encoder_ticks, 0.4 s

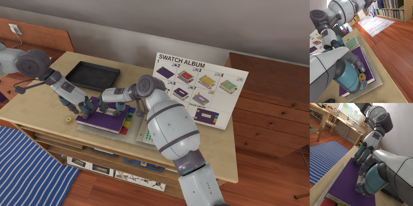R joints 87 36 -58 94 107 -67 -55, 694 3 100, -4 29 -96, -15 95 29, 26, tips 21 35 153, 30 81 155, 6 82 154. L joints 120 55 -102 113 103 -46 -32, 637 118 93, 1 1 -100, -15 99 1, 25, tips 23 -35 153, 33 -81 154, 8 -80 154. Torso joints 408. Base. Camera 369 -301 672, 61 19 -77, 37 -92 7
3035,2460,1382,3122,3265,1280,1420,26,21,35,153,30,81,155,6,82,154,3408,2675,889,3334,3224,1525,1686,25,23,-35,153,33,-81,154,8,-80,154,408,0,0,2048

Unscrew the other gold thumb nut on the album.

3032,2459,1383,3120,3267,1282,1416,30,21,31,153,30,81,155,6,82,154,3328,2585,1005,3192,3405,1232,1195,28,23,-34,153,33,-83,154,8,-82,154,406,0,0,2048
